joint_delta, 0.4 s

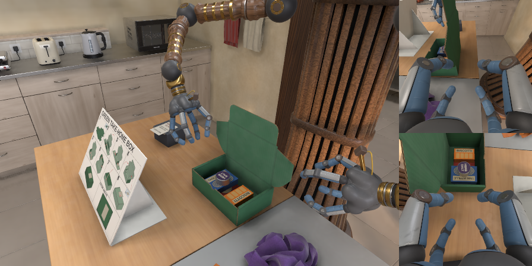R joints 70 86 -116 114 103 -44 79, 564 -238 949, 5 55 -84, 68 -63 -37, 84, tips 0 -52 179, 51 0 179, 0 52 179, -52 0 179. L joints 103 44 -106 111 106 -82 51, 457 222 955, -3 -91 -42, -75 -26 61, 84, tips 0 52 179, 52 0 179, 0 -52 179, -52 0 179. Torso joints 423. Base. Camera 1117 470 1487, -55 -67 -50, -77 64 -1

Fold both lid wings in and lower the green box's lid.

R689418446503749482135501t500500500i500500500m500500500r500500500 L501498497495507494495499t500500500i500500500m500500500r500500500 B500500500
